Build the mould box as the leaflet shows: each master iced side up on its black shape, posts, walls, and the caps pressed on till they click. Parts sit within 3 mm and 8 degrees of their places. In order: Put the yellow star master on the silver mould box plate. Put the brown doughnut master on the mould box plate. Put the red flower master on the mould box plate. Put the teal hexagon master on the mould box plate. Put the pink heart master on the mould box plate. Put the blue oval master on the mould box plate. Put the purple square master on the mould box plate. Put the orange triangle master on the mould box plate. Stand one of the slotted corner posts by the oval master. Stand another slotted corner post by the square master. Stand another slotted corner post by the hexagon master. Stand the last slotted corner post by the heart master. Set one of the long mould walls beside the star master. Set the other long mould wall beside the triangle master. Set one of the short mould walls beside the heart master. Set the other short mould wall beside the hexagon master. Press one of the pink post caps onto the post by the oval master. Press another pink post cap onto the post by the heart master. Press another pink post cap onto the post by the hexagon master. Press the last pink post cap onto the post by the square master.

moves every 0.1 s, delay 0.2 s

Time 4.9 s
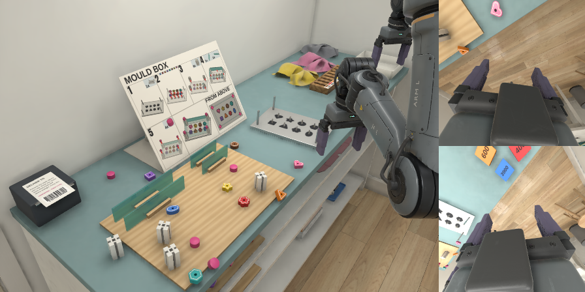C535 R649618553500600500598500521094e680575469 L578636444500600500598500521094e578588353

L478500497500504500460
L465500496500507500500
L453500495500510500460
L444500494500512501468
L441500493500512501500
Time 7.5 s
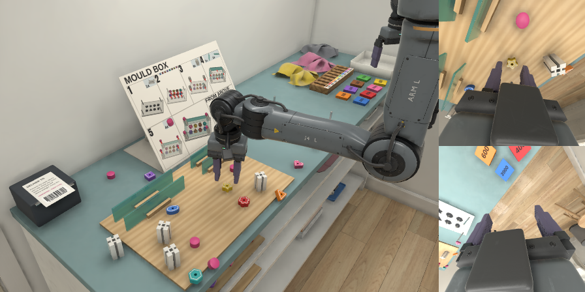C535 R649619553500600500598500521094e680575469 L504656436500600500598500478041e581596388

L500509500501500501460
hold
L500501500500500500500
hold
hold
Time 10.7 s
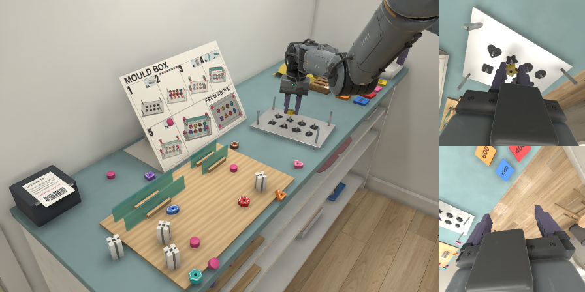C535 R649618553500600500598500521094e680575469 L564655529500600500596500473027e575579441

L500501500
hold
hold
hold
hold
L499501500
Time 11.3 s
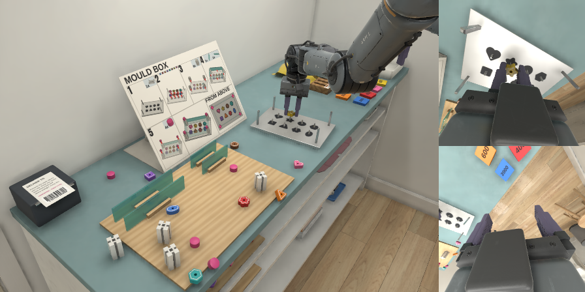C535 R649619553500600500598500521094e680575469 L564656529500600500596500473027e575579441

L499502500500499500500
L500503501
L500504500
L500505500
L500506500
L500506500
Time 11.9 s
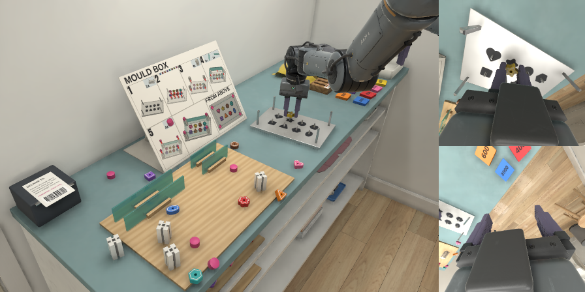C535 R649619553500600500598500521094e680575469 L564657529500600500597500474027e575578442

L500506499
L500505499
L500506499
L500505499
hold
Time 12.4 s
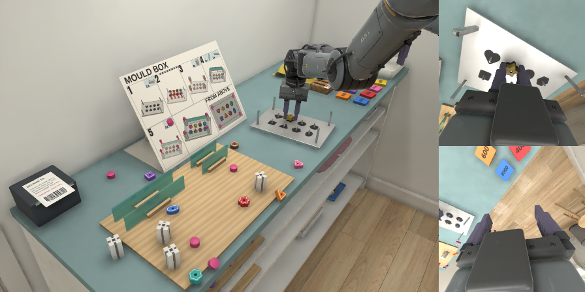C535 R649619553500600500598500521094e680575469 L564660529500600501597500474027e575578443

hold
hold
L500500499499500500515
L500500499499500500507
hold
hold
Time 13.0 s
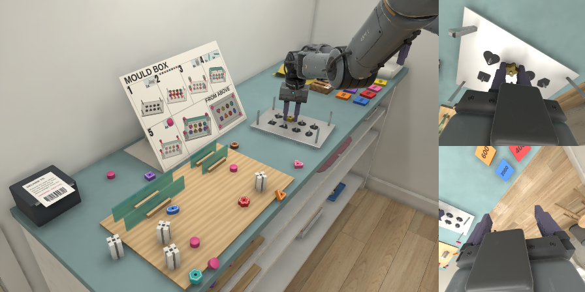C535 R649619553500600500598500521094e680575469 L564661529500600500597500474027e575577444

hold
hold
hold
L500500501
hold
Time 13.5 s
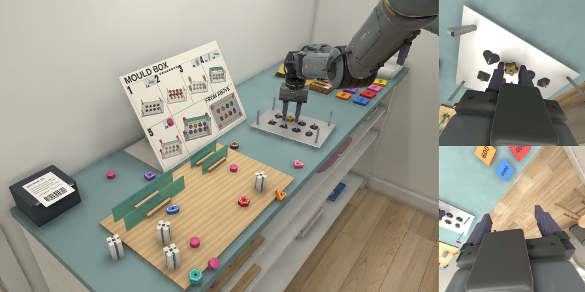C535 R649619553500600500598500521094e680575469 L564661529500600500597500474034e575577444

hold
hold
L500495499
L498488498500500500509
L492476494500502501500
L483467488500505500500
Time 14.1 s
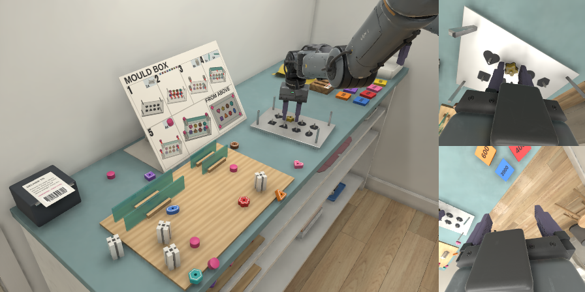C535 R649619553500600500598500521094e680575469 L564660529500600500597500474034e575578443

L470469478500509500500
L459476469500512500500
L453488464500514500500
L450497462499514500500
L449500461499514500500
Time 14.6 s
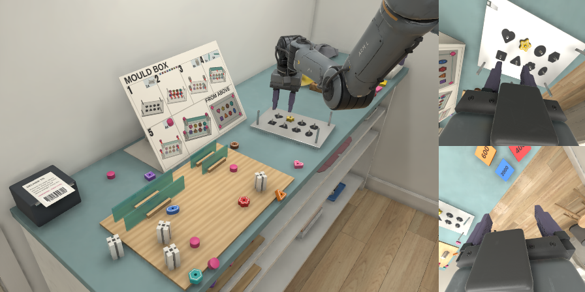C535 R649619553500600500598500521094e680575469 L549645518500600501592500460043e569587428

L449500462500514500500
L452500463500511500500
L454500465499507500500
L464502473
L475504482500501500500
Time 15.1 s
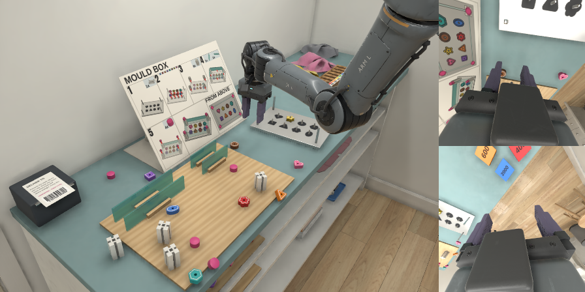C535 R649619553500600500598500521094e680575469 L521645497500600500579500439043e563591417

L487507490
L495508496
L499506499
L500503500
hold
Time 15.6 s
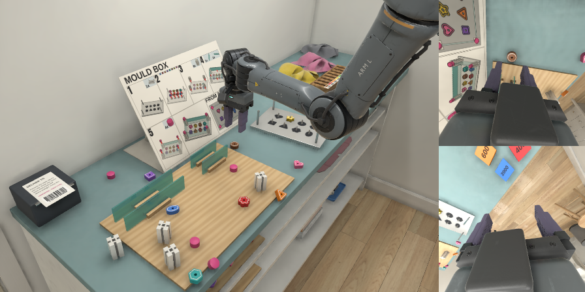C535 R649619553500600500598500521094e680575469 L512647490500600500578500437043e562591415

hold
L500503500
L500507499
L500516499
L501525500
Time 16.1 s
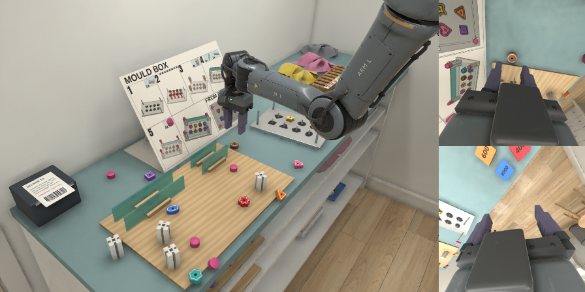C535 R649619553500600500598500521094e680575469 L512650490500600500578500438043e561591415

L501529500
L500528500
L499519500500500501500
L499510500500500501460
L500504500500500500460
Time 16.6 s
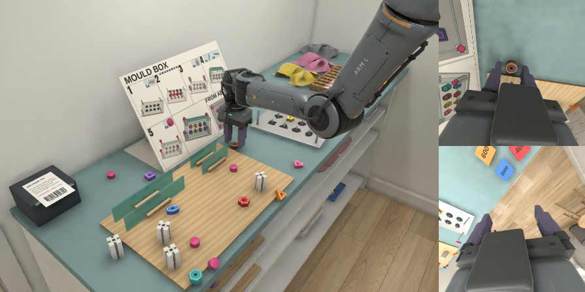C535 R649619553500600500598500521094e680575469 L512663490500600500578499438043e559591415

L500501500501500500460
hold
L501500500500500500465
hold
hold
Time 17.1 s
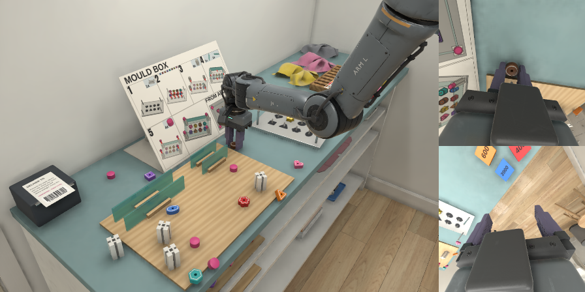C535 R649619553500600500598500521094e680575469 L512664490500600500578500438028e559590415

hold
L501495501500501500500
L505488503500503500500
L516480508500509500500
L528475515500515500500
L540480522499522500500
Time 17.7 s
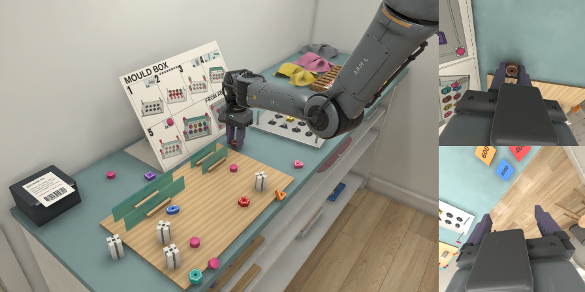C535 R649619553500600500598500521094e680575469 L514660491500600500576501435028e561591414

L548489528499527499500
L552496530500529499500
L553499529500529500500
L554500529500529500500e511495516
L553500530500527499500
